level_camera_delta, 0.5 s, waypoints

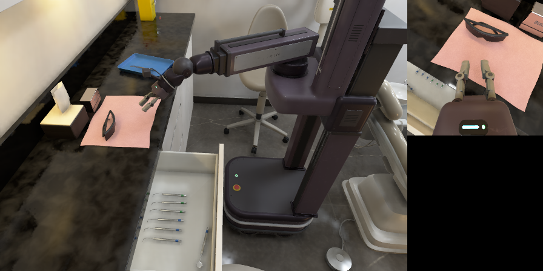R -213 565 769, -74 60 -32, -47 -10 88, 21. Camera 914, 0 68 73, 100 0 0

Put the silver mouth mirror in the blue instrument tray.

R600500329493446494499
